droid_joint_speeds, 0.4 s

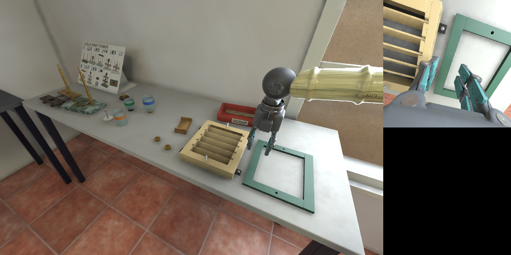R joints 124 42 64 117 111 78 84, 636 -128 83, 1 0 -100, -29 -96 0, 47. Torso joints 454. Base. Camera 136 17 498, 79 16 -59, 20 -98 0

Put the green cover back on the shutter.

[-0.09, -0.02, -0.08, 0.03, -0.10, -0.11, 0.04, 0.58, 0.000, 0.000, 0.000, 0.000]
